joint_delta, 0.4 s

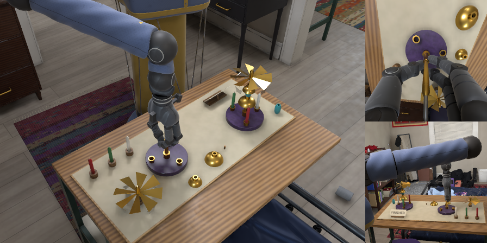R joints 95 39 -107 94 -77 3 118, 802 -240 915, 0 -1 -100, 89 46 0, 0, tips 0 -13 175, 15 13 179, -15 -2 173. Torso joints 723. Base. Camera 1609 -455 1800, -68 24 -69, 33 95 0

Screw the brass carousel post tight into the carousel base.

R524497463515525512886501t500514494i500482492m500496499 T499 B500500500
